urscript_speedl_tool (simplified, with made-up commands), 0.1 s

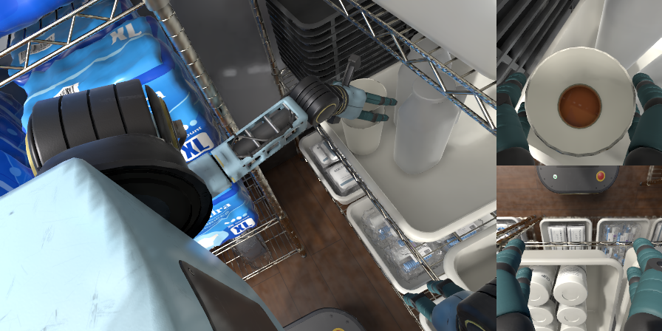R 115 516 25, 0 100 0, -40 0 92, 112, tips 19 -66 131, 19 66 131, -19 66 131, -19 -66 131. L 86 598 518, 46 72 52, 75 1 -66, 112, tips 19 65 131, 19 -64 131, -19 -62 132, -19 62 132. Camera 773, -26 81 53, 95 30 0

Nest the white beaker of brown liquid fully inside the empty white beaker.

right: speedl(in_tool([0.000, 0.000, 0.000, 0.00, 0.00, 0.00]), a=5)
right: rq_move(0)
right: set_thumb([0.000, 0.000, 0.000])
right: set_index([0.000, 0.000, 0.000])
right: set_middle([0.000, 0.000, 0.000])
right: set_ring([0.000, 0.000, 0.000])
left: speedl(in_tool([0.023, -0.003, -0.023, 0.00, 0.00, 0.00]), a=5)
left: rq_move(0)
left: set_thumb([-0.002, -0.030, 0.010])
left: set_index([0.000, 0.015, 0.001])
left: set_middle([0.000, 0.000, 0.000])
left: set_ring([0.000, 0.000, 0.000])
